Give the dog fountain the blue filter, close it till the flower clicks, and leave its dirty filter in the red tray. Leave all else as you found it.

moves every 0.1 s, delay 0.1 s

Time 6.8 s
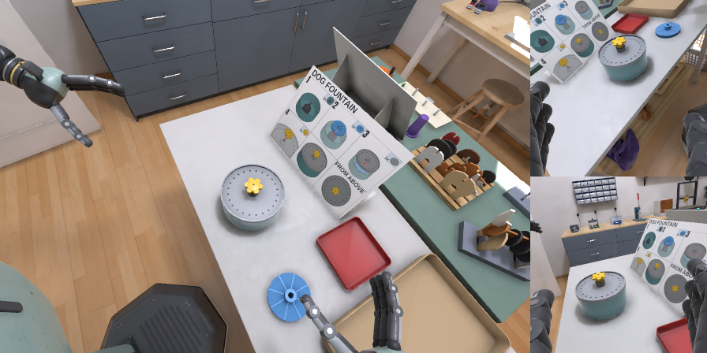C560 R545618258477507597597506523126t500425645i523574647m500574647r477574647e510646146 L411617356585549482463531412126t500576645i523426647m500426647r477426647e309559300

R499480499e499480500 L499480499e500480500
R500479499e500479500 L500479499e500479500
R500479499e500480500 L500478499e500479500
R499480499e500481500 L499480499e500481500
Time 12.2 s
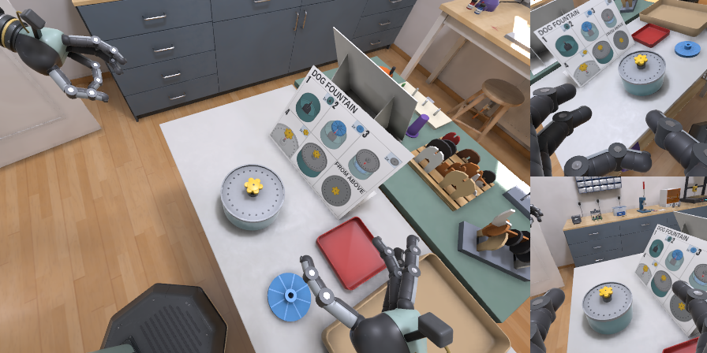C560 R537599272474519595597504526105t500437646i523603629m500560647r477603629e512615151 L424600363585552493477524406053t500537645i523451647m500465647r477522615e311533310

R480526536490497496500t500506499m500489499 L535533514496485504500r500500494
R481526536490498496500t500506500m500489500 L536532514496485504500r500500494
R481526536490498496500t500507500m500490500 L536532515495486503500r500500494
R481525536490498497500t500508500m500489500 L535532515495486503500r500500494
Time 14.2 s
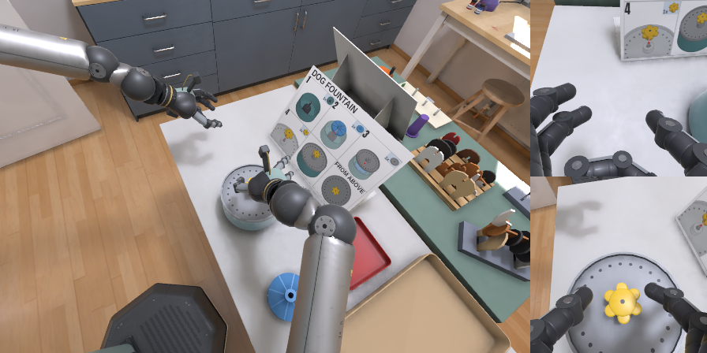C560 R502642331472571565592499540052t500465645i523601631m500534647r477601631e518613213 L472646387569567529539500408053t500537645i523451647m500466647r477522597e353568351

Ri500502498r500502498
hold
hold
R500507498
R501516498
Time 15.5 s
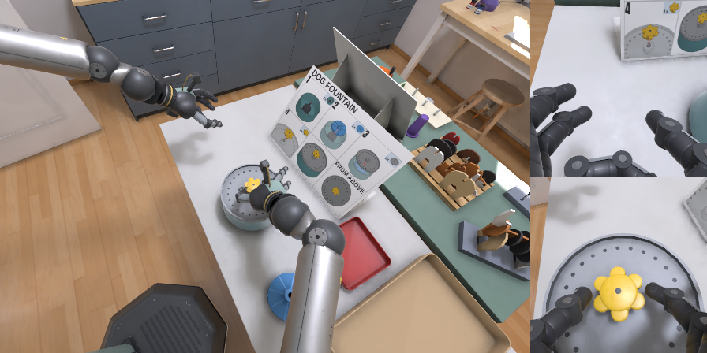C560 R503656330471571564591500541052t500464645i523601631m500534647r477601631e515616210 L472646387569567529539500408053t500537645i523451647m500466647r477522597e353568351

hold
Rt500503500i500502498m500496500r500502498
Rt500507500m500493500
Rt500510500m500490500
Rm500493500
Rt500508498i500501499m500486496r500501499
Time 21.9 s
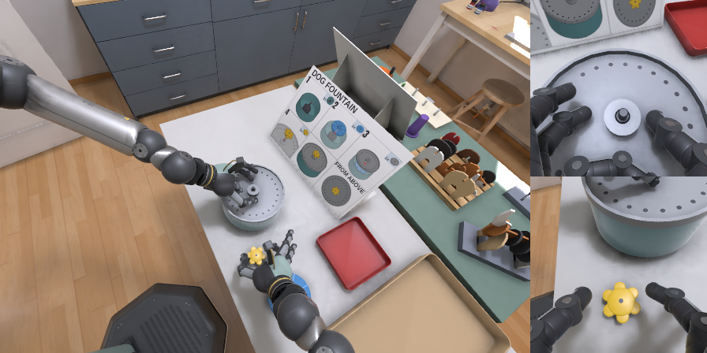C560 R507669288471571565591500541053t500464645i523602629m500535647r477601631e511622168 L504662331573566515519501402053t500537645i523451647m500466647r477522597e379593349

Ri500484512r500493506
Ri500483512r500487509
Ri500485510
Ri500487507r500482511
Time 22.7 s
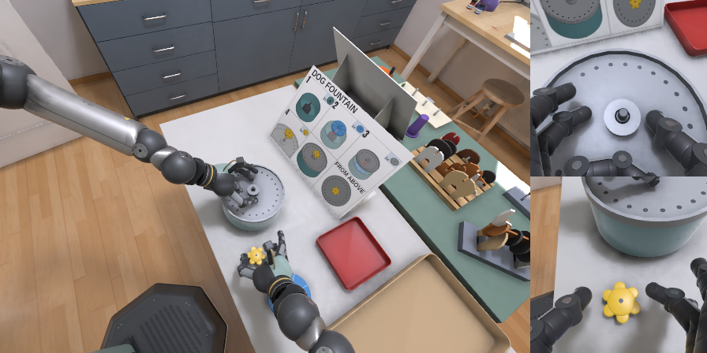C560 R507669288471571565591500541053t500464645i523576646m500535647r477571649e511622168 L504662331573566515519501402053t500537645i523451647m500466647r477522597e379593349

Rr500479504
Ri500494501r500479503
Ri500493501r500479502
Ri500493501r500479500
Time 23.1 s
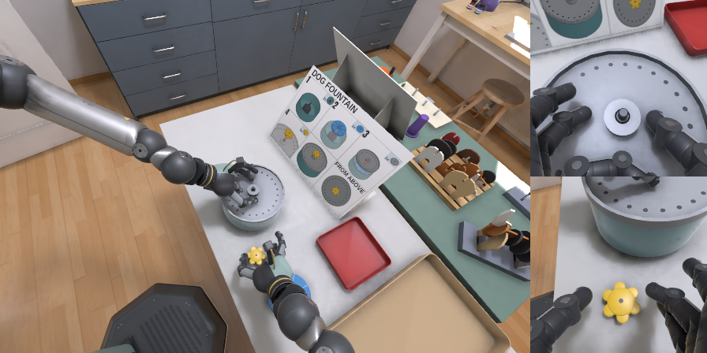C560 R507669288471571565591500541053t500464644i523569647m500535647r477545654e511622168 L504662331573566515519501402053t500537645i523451647m500466647r477522597e379593349

Ri500493500r500479499 Lt500491500m500508500
Ri500494500r500480497 Lm500509502
Ri500494500r500480496 Lm500509502
Ri500493500r500480495 Lm500510501
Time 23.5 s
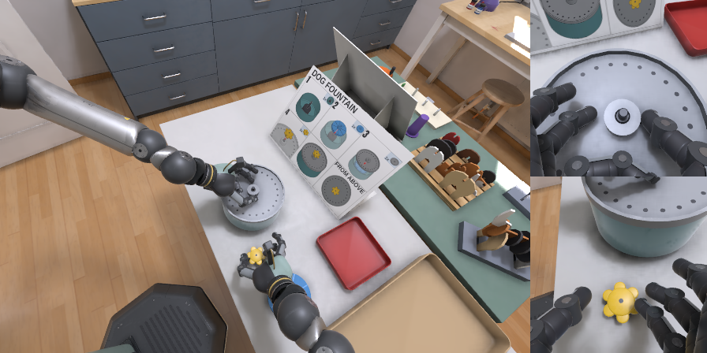C560 R507669288471571565591500541053t500464645i523560648m500535647r477520653e511622168 L504662331573566515519501402041t500530645i523451647m500472648r477522597e379593349

Ri500493499r500481493 Lm500512500
Ri500494499r500481492 Lt500497499m500513499
Ri500495499r500486493 Lt500497499m500513498
Rr500489493 Lt500496499m500514497
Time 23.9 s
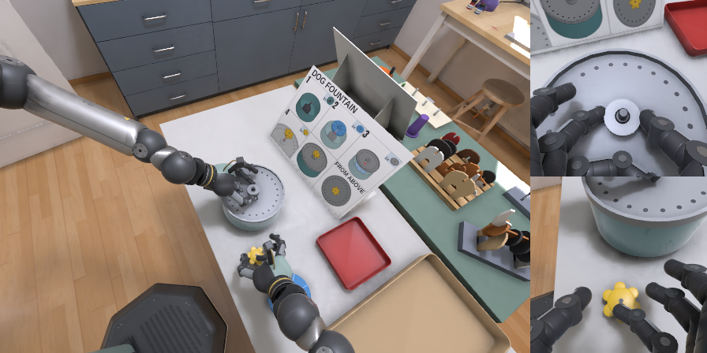C560 R507669288471571565591500541053t500464645i523552647m500535647r477497645e511622168 L504662331573566515519501402030t500529645i523451647m500481649r477522597e379593349

Rr500493494 Lt500494498
Rr500495495 Lt500493498
Rr500496495 Lt500491498
Rr500496495 Lt500490498
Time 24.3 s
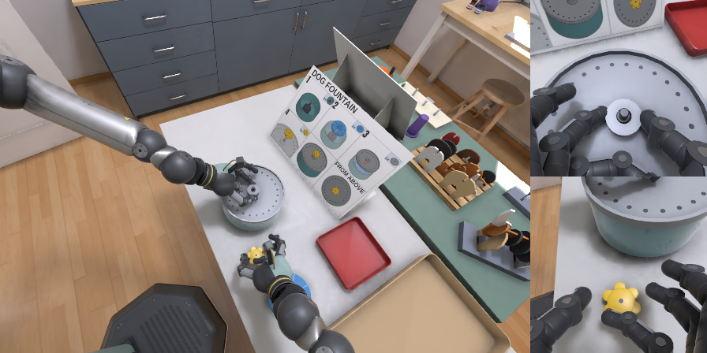C560 R507669288471571565591500541053t500464645i523550647m500535647r477488638e511622168 L504662331573566515519501402029t500529645i523451647m500483650r477522597e379593349

Rr500496495 Lt500489498
Rr500497495 L500498499
Rr500497495 L500489499
Rr500498495 L500478499
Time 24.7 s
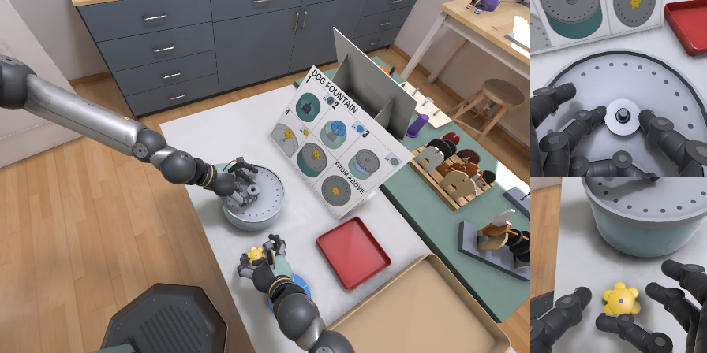C560 R507669288471571565591500541053t500464645i523550647m500535647r477483632e511622168 L504662331573566515519501402028t500528645i523451647m500482650r477522597e379593349

Rr500498495 L499470500
Rr500498495 L499468501
Rr500498494 L496473507500499500500
R499498501r500498494 L492482515
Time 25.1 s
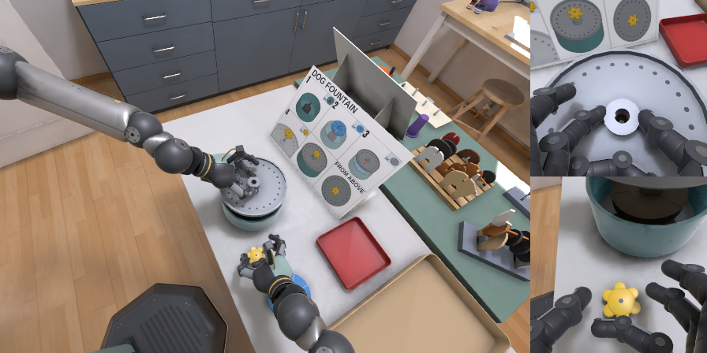C560 R507669288471571565591500541053t500464645i523550647m500535647r477480625e511622168 L503650332574566515519501402028t500527645i523451647m500482650r477522597e378589351

R499492511501501500500r500498494 L487490526500497500500e487483506
R499484523502502501500r500499494 L482496535499496500500
R499476533502502501500r500499494 L480499541499496500500
R498472540502503501500r500499494 L479500543500496500500
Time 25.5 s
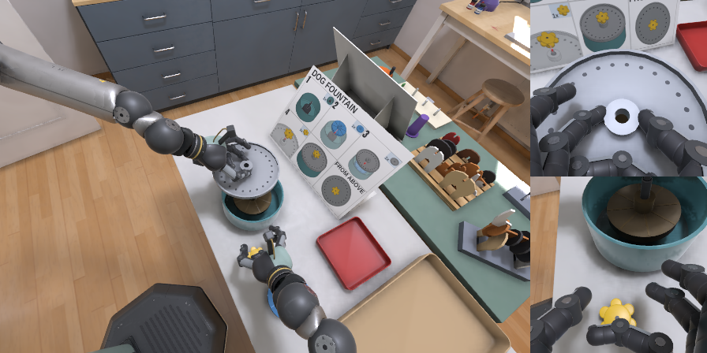C560 R507665294472569566592500539053t500464645i523550647m500535647r477478617e511622172 L497646344573566518524500403028t500527645i523451647m500481650r477522597e371582353

R498471546503504501500r500499494 L478504544500495500500
R499474547503504500500r500500494 L479507543500495500500
R499480547503503500500r500500494 L480513540500495500500
R499486545503503501500r500500494 L481517539500495500500
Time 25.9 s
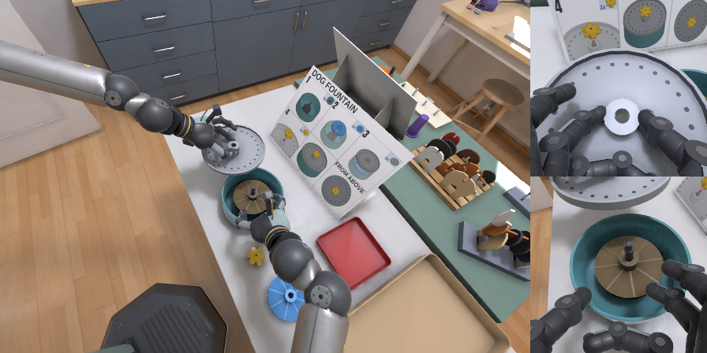C560 R505653315474566570594499535053t500464645i523550647m500535647r477477609e512622190 L487649364571567523531500405028t500527645i523451647m500481650r477522597e362577352

R499492537502503501500r500500494 L481523536500496500500e496500499
R499497525502503500500r500500494 L483526533501496499500e500503499
R500499512r500501494 L485529528501497500500
Rr500501495 L486530525500497500500
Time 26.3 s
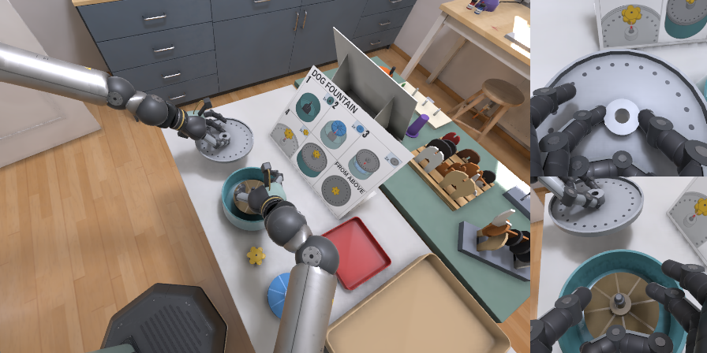C560 R504651330476564573595500531053t500464645i523550647m500535647r477477602e511621203 L478661380570566527536500407028t500527645i523451647m500481650r477522597e359577351

L490524519
R500499498 L493516514500498500500
L496508506
hold
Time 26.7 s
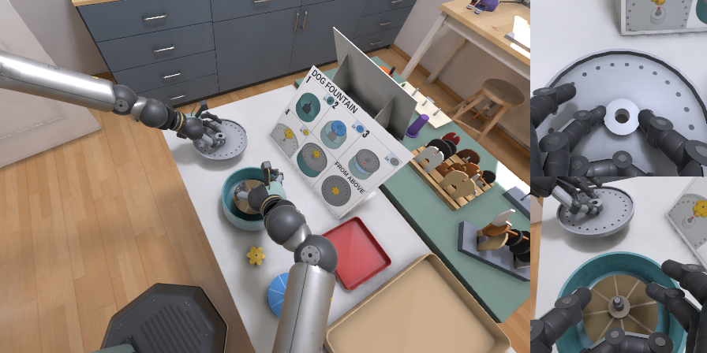C560 R504651330477564573595499531053t500464645i523550647m500535647r477478598e511621204 L474671388569567529539499408028t500527645i523451647m500481650r477522597e361581350

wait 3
L500498499
hold
hold
R500508498
R500517498
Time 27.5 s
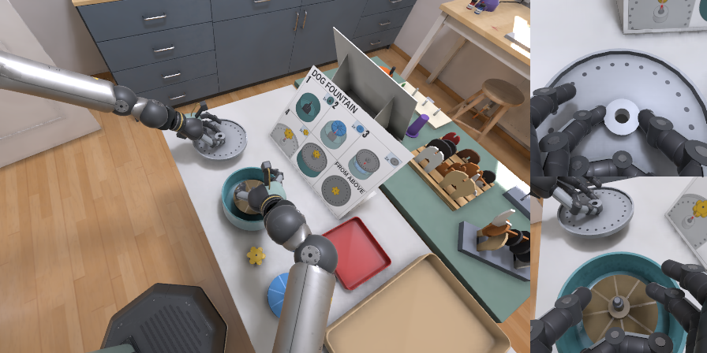C560 R504651330477564573595499531053t500464645i523550647m500535647r477478598e511621204 L474671388569567529539499408028t500527645i523451647m500481650r477522597e361581350

R500522498 L500498499
R500521499
R499522499
R500521498
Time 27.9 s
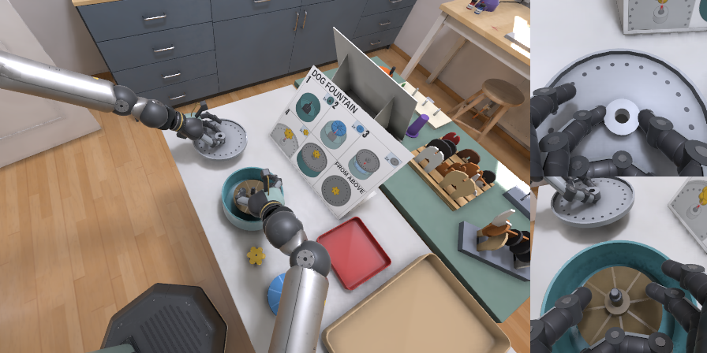C560 R504660330476564573595500531053t500464645i523550647m500535647r477478598e509623203 L474671388569567529539499408028t500527645i523451647m500481650r477522597e361581350

R500519498 L500498498
R500517498500500501500
R500510498
hold
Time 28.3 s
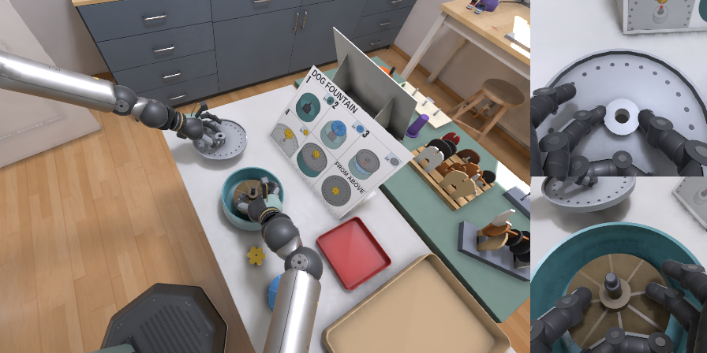C560 R504669330476564573595500531053t500464645i523550647m500535647r477478598e507624202 L474671388569567529539499408028t500527645i523451647m500481650r477522597e361581350

hold
hold
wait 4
Rt500510501m500488501
Rt500510500m500491502
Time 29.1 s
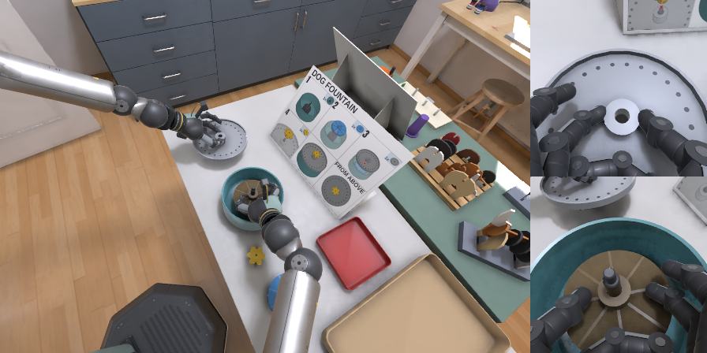C560 R504669330476564573595501531053t500464645i523550647m500534647r477478598e506624202 L474671388569567529539499408028t500527645i523451647m500481650r477522597e361581350

Rm500491502
Rm500489501
Rt500502500m500488499
Rt500503500m500486498
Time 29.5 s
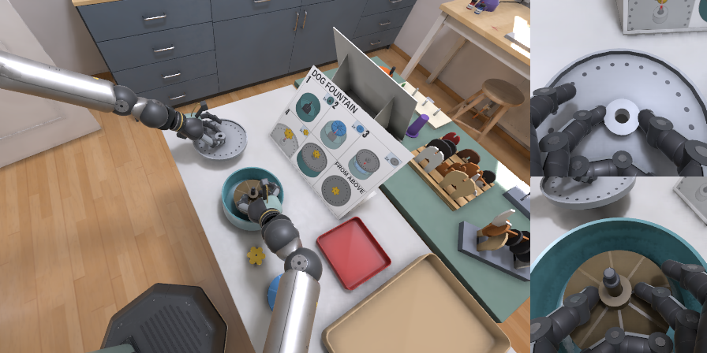C560 R504669330476564573595501531031t500472645i523550647m500521649r477478598e506624202 L474671388569567529539499408028t500527645i523451647m500481650r477522597e361581350

Rt500504500m500486497
Rt500506500m500485496
Rt500508499m500485495
Rt500510498
Rt500511497
Rt500513496
R499497498
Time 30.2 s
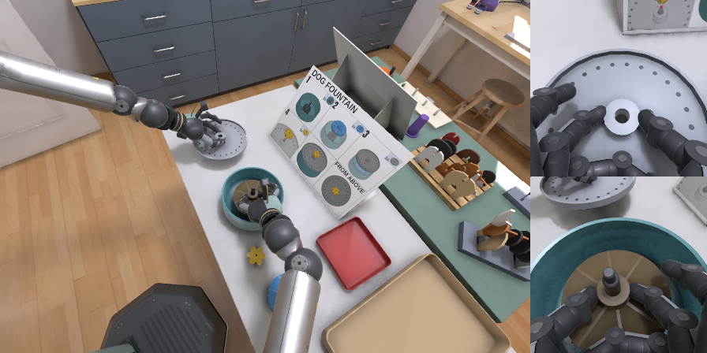C560 R504669330476564573595501531026t500472646i523550647m500516649r477478598e506624202 L474671388569567529539499408028t500527645i523451647m500481650r477522597e361581350

R499487498
R500475499
R500467499
R499466499
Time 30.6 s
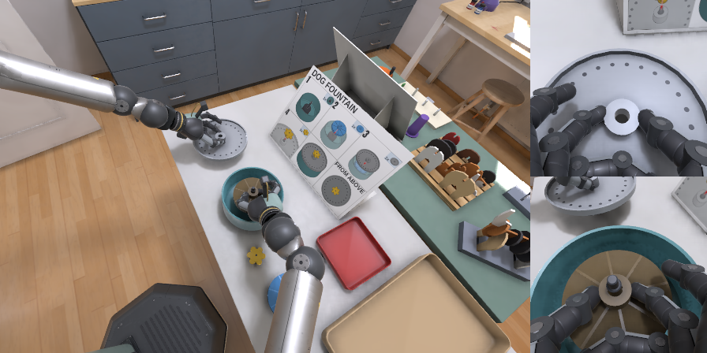C560 R504664330476564573595500531026t500474645i523550647m500518649r477478598e507624202 L474671388569567529539499408028t500527645i523451647m500481650r477522597e361581350

R499465499e511492506
R500467498
R506473494500502500500
R514478490501505500500
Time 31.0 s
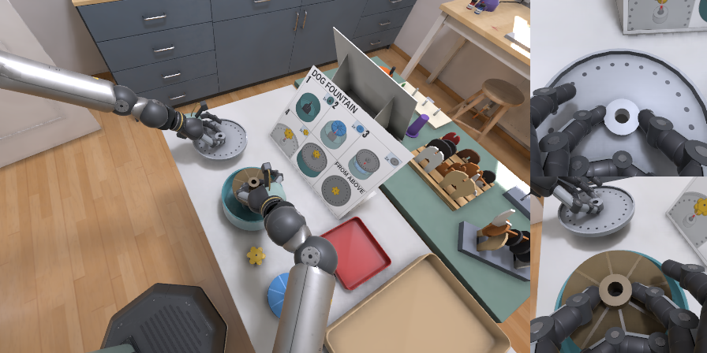C560 R504650330476564573595500531026t500474645i523550647m500518650r477478598e511621204 L474671388569567529539499408028t500527645i523451647m500481650r477522597e361581350

R526489482500509500500
R536498475500513500500
R541504471501515500500
R541509471501515500500
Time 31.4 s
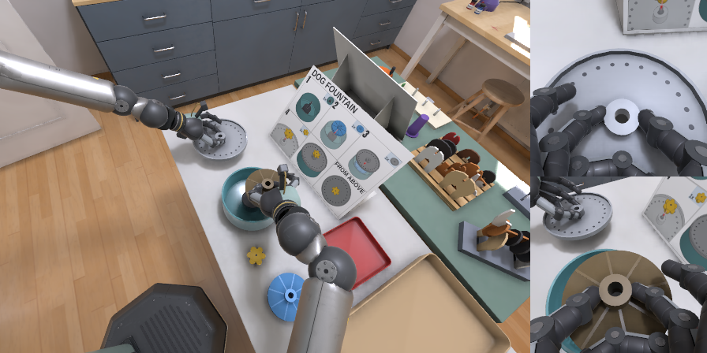C560 R515645324486564576598500518026t500474645i523550647m500518650r477478598e513621197 L474671388569567529539499408028t500527645i523451647m500481650r477522597e361581350

R542512472500515500500
R542515472500516499500
R542516472500516499500
R541516472500515500500e497501479
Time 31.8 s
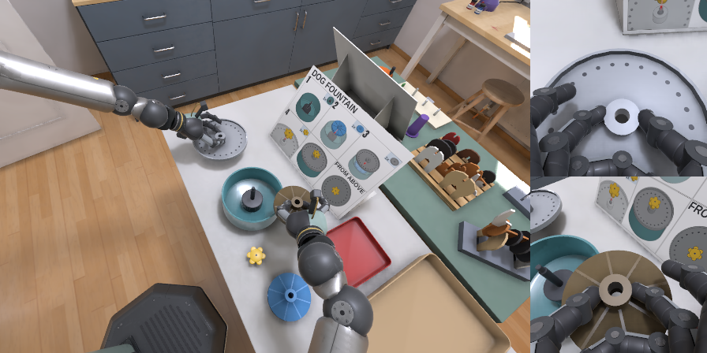C560 R535650313504564577600500494026t500474645i523550647m500518650r477478598e512623185 L474671388569567529539499408028t500527645i523451647m500481650r477522597e361581350

R542516471500516500500e498500481
R541515472501516499500e496501484
R541515473501516499500e496501488
R541516473500515499500
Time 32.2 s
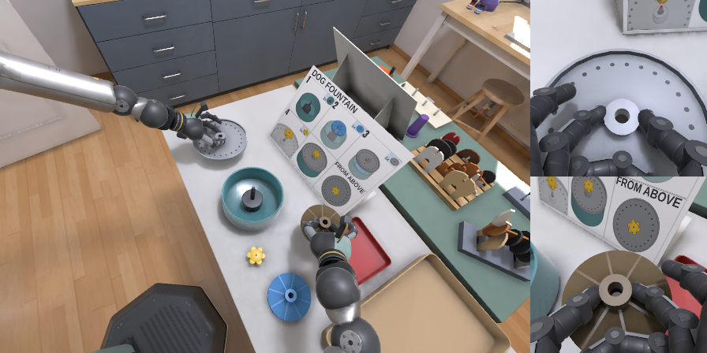C560 R554658302522564574596500471026t500474645i523550647m500518650r477478598e510624177 L474671387569567529539499408028t500527645i523451647m500481650r477522597e361581350

R541515473500515499500
R536514475500514500500
R529511480500512500500
R521507486500509499500
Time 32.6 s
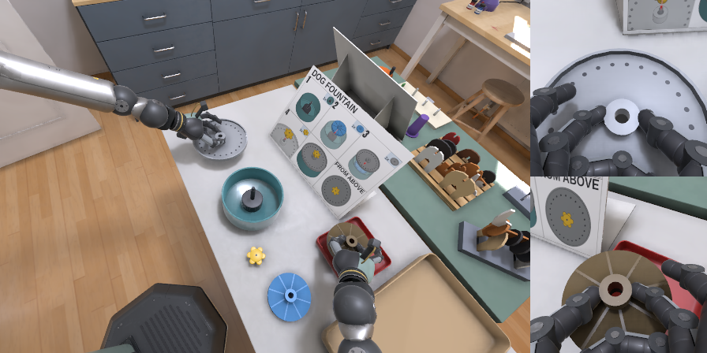C560 R573665292538564567587500451026t500474645i523550647m500518650r477478598e509624174 L474671388569567529539499408028t500527645i523451647m500481650r477522597e361581350

R511503492
hold
hold
hold
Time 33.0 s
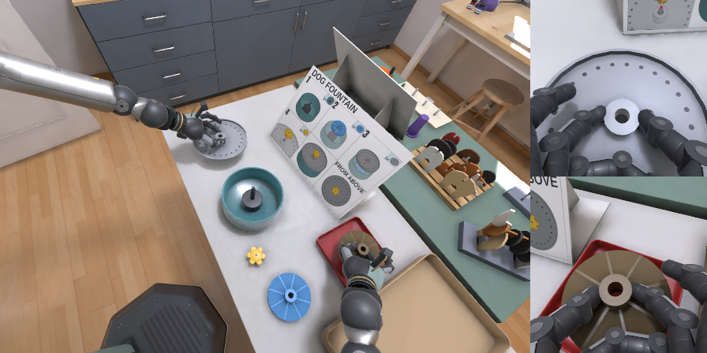C560 R579667289543564564583500444026t500474645i523550647m500518650r477478598e509624174 L474671388569567529539499408028t500527645i523451647m500481650r477522597e361581350

hold
hold
R499499500
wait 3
R500507501500500499500
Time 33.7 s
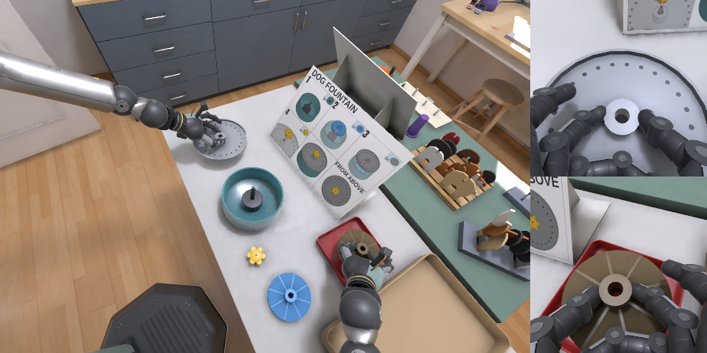C560 R579667289543564564583500444026t500474645i523550647m500518650r477478598e509624174 L474671388569567529539499408028t500527645i523451647m500481650r477522597e361581350

R501514504499500498500e502499507
R501517504e502500508
R501517501e500501507
R499516499e499502505
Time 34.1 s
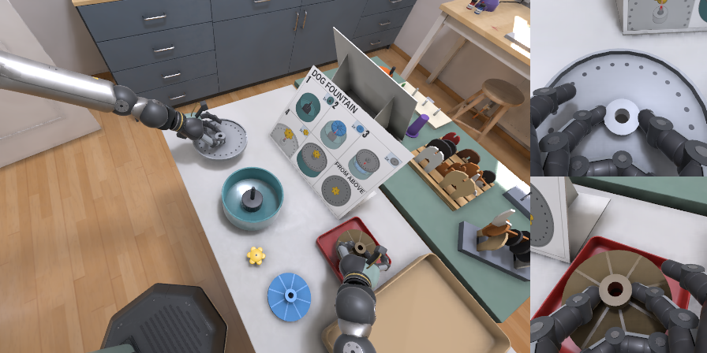C560 R579673291544563563583498444026t500474645i523550647m500518650r477478598e509624176 L474671388569567529539499408028t500527645i523451647m500481650r477522597e361581350

R499513498
R500509498
R500506499
R499503499
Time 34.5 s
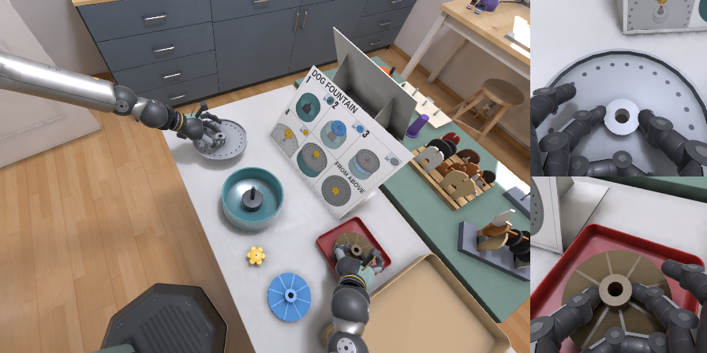C560 R579679291544563563583498444026t500474645i523550647m500518650r477478598e508625177 L474671387569567529539499408028t500527645i523451647m500481650r477522597e361581350

hold
hold
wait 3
R501499498
hold
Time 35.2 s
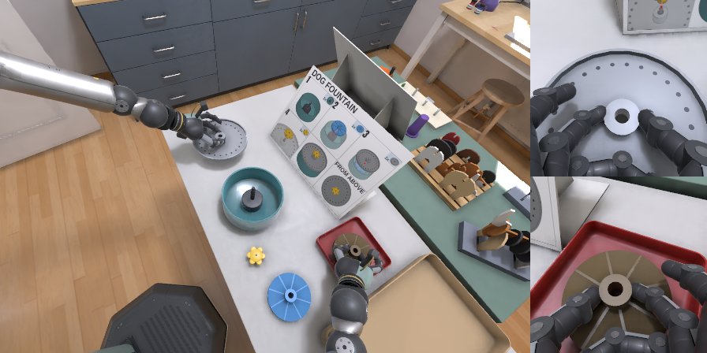C560 R579680291544563563583498444026t500474645i523550647m500518650r477478598e508625177 L474671388569567529539499408028t500527645i523451647m500481650r477522597e361581350

hold
hold
Rt500485500m500513501
Rt500478498m500512500
Rt500477498m500512500
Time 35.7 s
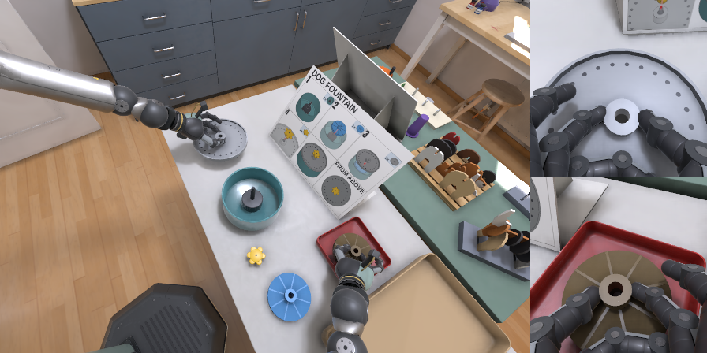C560 R580680291544563563583498444028t500473645i523550647m500519650r477478598e508625177 L474671388569567529539499408028t500527645i523451647m500481650r477522597e361581350

R499499499t500490499m500510498
Rt500503501
Rt500508501m500504498
Rt500508501
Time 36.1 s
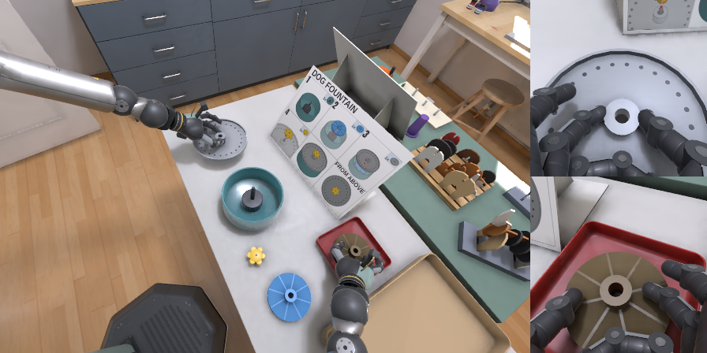C560 R579680291544563563583498444059t500456644i523550647m500533648r477478598e508625177 L474671388569567529539499408028t500527645i523451647m500481650r477522597e361581350

hold
Rm500500499
hold
hold
R500488499
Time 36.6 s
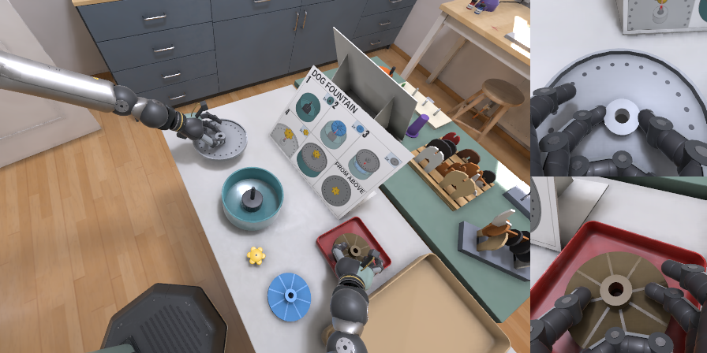C560 R579680291544563563583498444053t500463645i523550647m500534647r477478598e508625177 L474671388569567529539499408028t500527645i523451647m500481650r477522597e361581350

R499477499
R494472496499498500500
R488474493499496500500
R479482487500492500500e501495479
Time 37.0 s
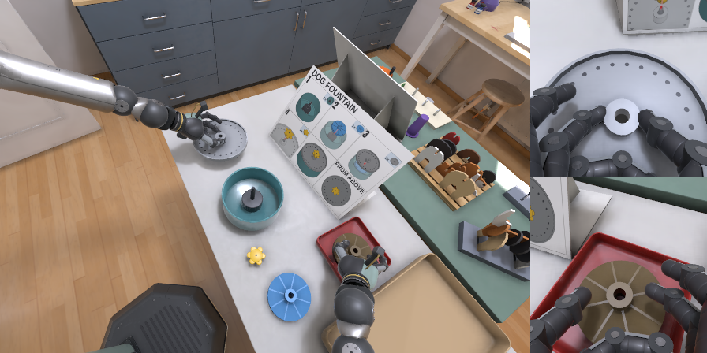C560 R578671290543564564584497446053t500463645i523550647m500534647r477478598e509625175 L474671388569567529539499408028t500527645i523451647m500481650r477522597e361581350

R469493483500488501500e498494472
R464499479500486501500e496494470
R460502477499485501500e495492468
R459503476499484502500
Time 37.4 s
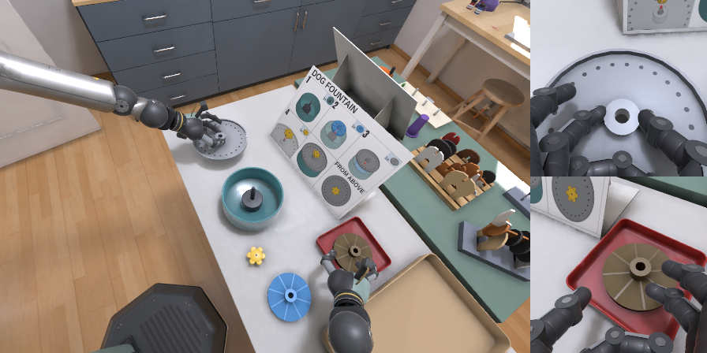C560 R564668281531564570592497461053t500464645i523550647m500534647r477478598e508622163 L474671387569567529539499408028t500527645i523451647m500481650r477522597e361581350

R459502477500484502500
R458502477500484501500
R458503477499484501500
R461503478499484501500
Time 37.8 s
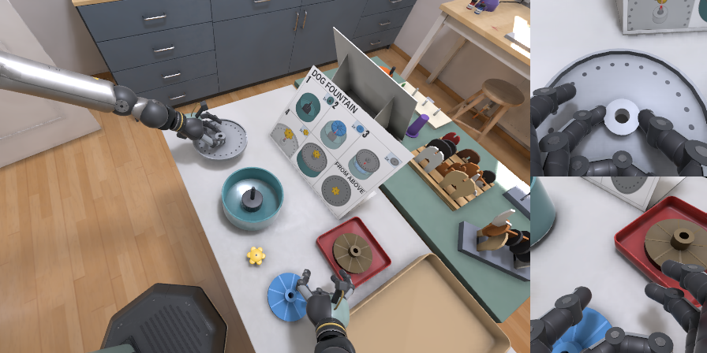C560 R546669270513566574599498484053t500464645i523550647m500534647r477478598e506618149 L474671387569567529539499408028t500527645i523451647m500481650r477522597e361581350

R464502480499485501500
R471501483500489501500
R480501488500492501500
R489500494
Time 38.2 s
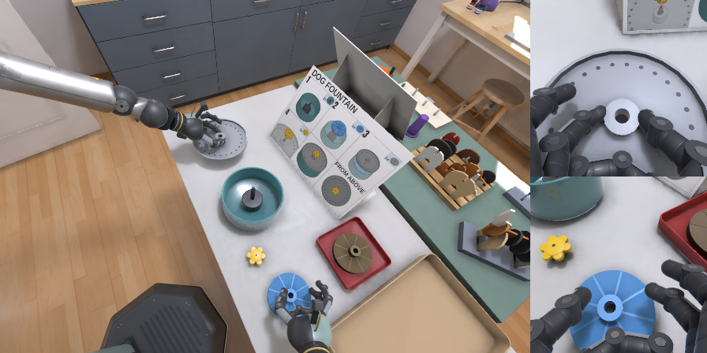C560 R533670262499566575600499503053t500464645i523550647m500534647r477478598e505612139 L474671387569567529539499408028t500527645i523451647m500481650r477522597e361581350

hold
hold
R500500499
R500501499
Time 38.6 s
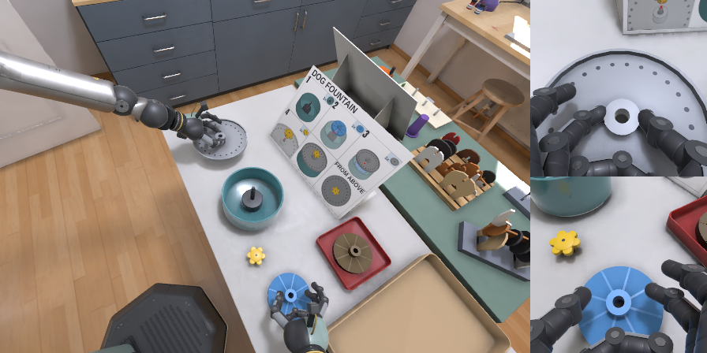C560 R531670261497567575600500505053t500464645i523550647m500534647r477478598e505611138 L474671387569567529539499408028t500527645i523451647m500481650r477522597e361581350

R500507499
R500513499
R500517498
R500518498
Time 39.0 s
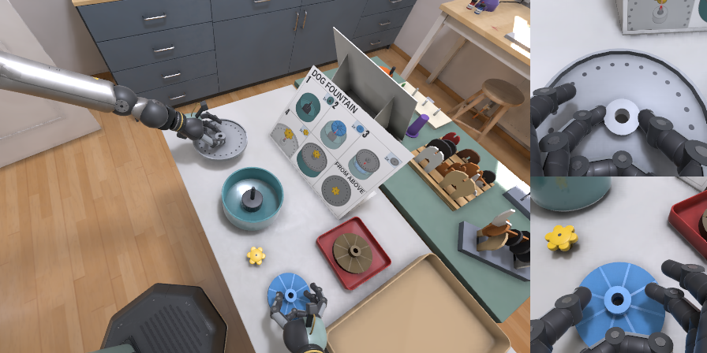C560 R531674261496567575600500505053t500464645i523550647m500534647r477478598e504612139 L474671387569567529539499408028t500527645i523451647m500481650r477522597e361581350

R500517498500499500500
R501513498
R500507499
R499502499
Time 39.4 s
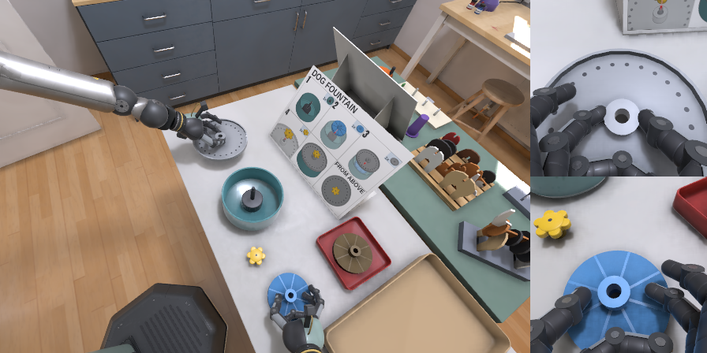C560 R532681261496567574600500506053t500464645i523550647m500534647r477478598e503614140 L474671387569567529539499408028t500527645i523451647m500481650r477522597e361581350

hold
hold
Rt500510500m500491500
Rm500491502
Rm500491502
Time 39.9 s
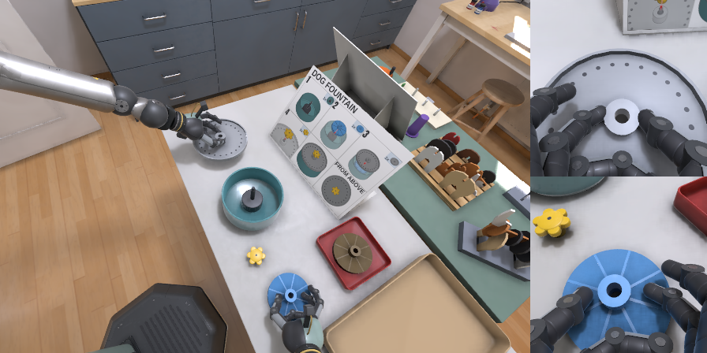C560 R531682261496567574600500506045t500467645i523550647m500530647r477478598e503614141 L474671387569567529539499408028t500527645i523451647m500481650r477522597e361581350

Rm500490501
Rm500488500
Rm500487499
Rm500488498
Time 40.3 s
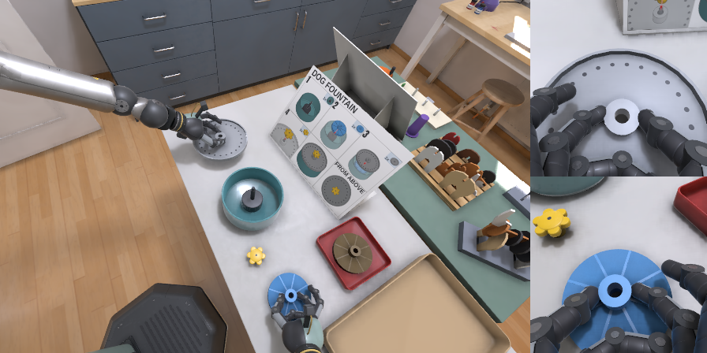C560 R531681261496567574600500506028t500473645i523550647m500518649r477478598e503614140 L474671387569567529539499408028t500527645i523451647m500481650r477522597e361581350

Rt500502500m500486497
Rt500504500m500486496
Rt500507499
Rt500510498
